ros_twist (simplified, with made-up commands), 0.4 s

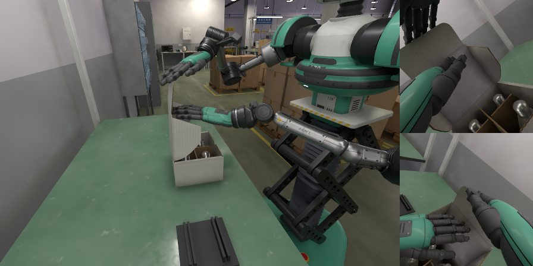R 540 -67 277, 19 23 -95, 89 36 27, 28, tips 55 104 74, 26 143 98, 4 151 106, -18 145 98, -40 123 85. L 540 -34 148, 50 -36 -79, -64 46 -62, 30, tips 55 -104 74, 27 -143 97, 4 -154 102, -18 -145 97, -40 -123 85. Base. Camera 712 506 422, -29 -85 -44, -94 33 -2

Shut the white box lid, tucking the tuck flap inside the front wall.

right_twist: {linear: {x: -0.034, y: 0.004, z: -0.045}, angular: {x: -0.06, y: -0.45, z: -0.01}}
right_gripper: {position: 0.028}
right_thumb: {thumb_x: 0.000, thumb_y: 0.000, thumb_z: 0.000}
right_index: {index_x: 0.002, index_y: -0.001, index_z: -0.002}
right_middle: {middle_x: 0.002, middle_y: 0.003, middle_z: -0.007}
right_ring: {ring_x: 0.000, ring_y: 0.000, ring_z: 0.000}
right_little: {little_x: 0.000, little_y: 0.000, little_z: 0.000}
left_twist: {linear: {x: -0.001, y: 0.000, z: 0.002}, angular: {x: 0.00, y: 0.00, z: 0.00}}
left_gripper: {position: 0.029}
left_thumb: {thumb_x: 0.000, thumb_y: 0.000, thumb_z: 0.000}
left_index: {index_x: 0.000, index_y: 0.000, index_z: 0.000}
left_middle: {middle_x: 0.000, middle_y: 0.000, middle_z: 0.000}
left_ring: {ring_x: 0.000, ring_y: 0.000, ring_z: 0.000}
left_little: {little_x: 0.000, little_y: 0.000, little_z: 0.000}
cmd_vel: {linear: {x: 0.000, y: 0.000}, angular: {z: 0.000}}
